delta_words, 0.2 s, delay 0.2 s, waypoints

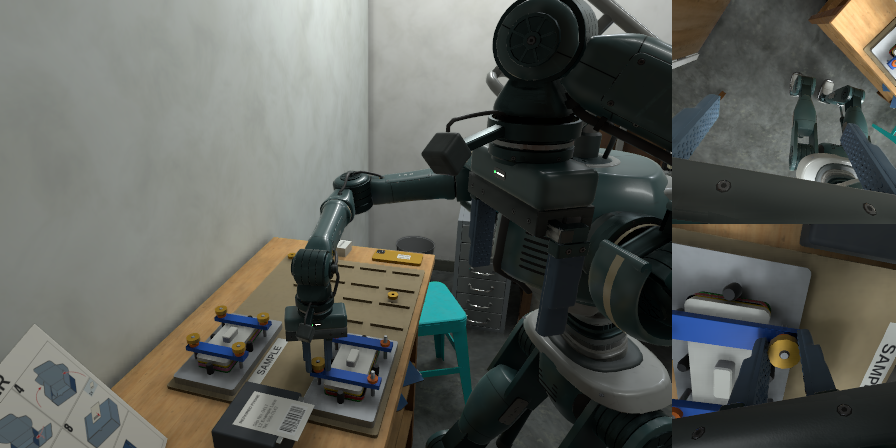R -51 575 686, 0 100 0, -100 0 -8, 25. L 155 214 360, 0 100 0, -18 0 98, 110. Base. Camera 649, -1 39 92, 100 3 0

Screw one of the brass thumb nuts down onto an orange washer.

R cw 1 close 2 L away 1 B500500500
